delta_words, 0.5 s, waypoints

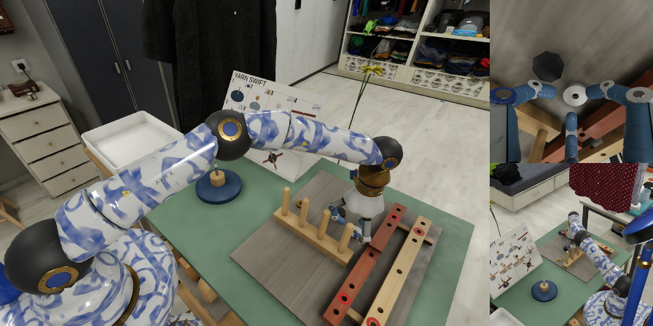R 273 571 412, 0 100 0, 84 0 -54, 46, tips 0 -31 134, 26 15 134, -26 15 133. Base. Camera 1419, -2 63 78, 100 4 0

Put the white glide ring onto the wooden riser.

R right 2 down 20 tipaway 0 open 2t500499499i501501499m499501499 B500500500
